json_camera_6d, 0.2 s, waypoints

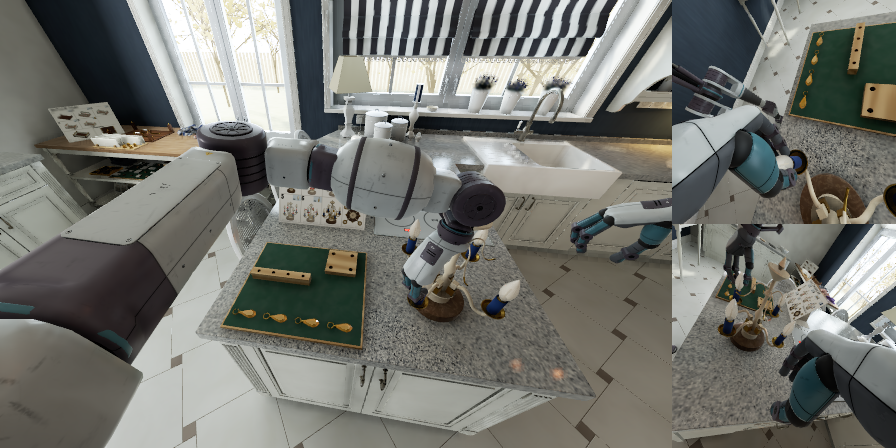R 677 69 574, 0 77 63, -82 -36 44, 46, tips 21 25 153, 30 91 154, 6 92 154. L 227 141 572, 34 54 77, 71 -68 16, 24, tips 26 -37 152, 30 -81 154, 6 -83 154. Base. Head 13 40. Camera 697, 0 -77 -64
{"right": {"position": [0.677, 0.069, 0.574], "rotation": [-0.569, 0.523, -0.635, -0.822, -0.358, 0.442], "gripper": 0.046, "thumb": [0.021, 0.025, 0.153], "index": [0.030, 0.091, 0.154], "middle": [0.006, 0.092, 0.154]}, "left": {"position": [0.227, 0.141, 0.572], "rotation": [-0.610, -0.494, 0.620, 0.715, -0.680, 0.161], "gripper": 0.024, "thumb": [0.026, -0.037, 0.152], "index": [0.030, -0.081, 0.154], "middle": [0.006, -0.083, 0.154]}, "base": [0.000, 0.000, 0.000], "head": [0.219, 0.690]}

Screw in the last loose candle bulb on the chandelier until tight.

{"right": {"position": [0.677, 0.068, 0.574], "rotation": [-0.576, 0.519, -0.631, -0.817, -0.362, 0.448], "gripper": 0.046, "thumb": [0.021, 0.025, 0.153], "index": [0.029, 0.091, 0.155], "middle": [0.006, 0.092, 0.154]}, "left": {"position": [0.227, 0.141, 0.573], "rotation": [-0.302, -0.605, 0.736, 0.866, -0.498, -0.054], "gripper": 0.008, "thumb": [0.020, -0.054, 0.147], "index": [0.029, -0.070, 0.151], "middle": [0.007, -0.075, 0.151]}, "base": [0.000, 0.000, 0.000], "head": [0.217, 0.690]}
